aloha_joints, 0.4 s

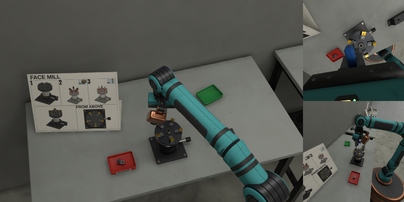R joints -45 -4 88 0 97 -138, 441 382 1118, -1 0 -100, 5 -100 0, 15. Camera -487 310 2374, 62 8 -78, 10 -99 -2
[-0.788, -0.078, 1.535, 0.002, 1.691, -2.402, 0.14]

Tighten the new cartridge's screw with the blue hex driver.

[-0.792, -0.080, 1.553, -0.003, 1.675, -1.905, 0.00]
